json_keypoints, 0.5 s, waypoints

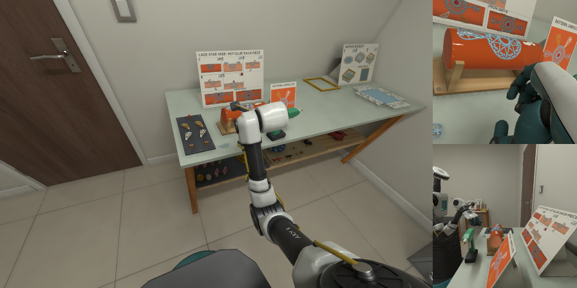R 539 -333 111, 24 4 -97, 77 -61 16, 18, tips 16 24 105, 17 69 106, 6 43 73, -10 40 65, -22 39 59. Base. Camera 163 -33 506, 62 -27 -74, -34 -94 6
{"arm": {"points": [509.9, -338.4, 227.6, 524.0, -321.5, 108.1, 553.2, -344.8, 114.3], "thumb": [16.4, 23.6, 105.5], "index": [17.2, 69.4, 106.0], "middle": [5.8, 43.5, 72.9], "ring": [-9.8, 40.1, 64.9], "little": [-21.6, 39.3, 58.5]}, "base": [0.0, 0.0, 0.000]}

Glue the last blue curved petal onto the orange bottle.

{"arm": {"points": [564.5, -264.7, 143.1, 547.8, -263.7, 22.5, 589.0, -267.1, 23.8], "thumb": [16.5, 21.5, 106.2], "index": [16.3, 72.4, 107.8], "middle": [5.8, 43.4, 74.7], "ring": [-9.8, 40.1, 66.0], "little": [-21.4, 39.3, 59.5]}}
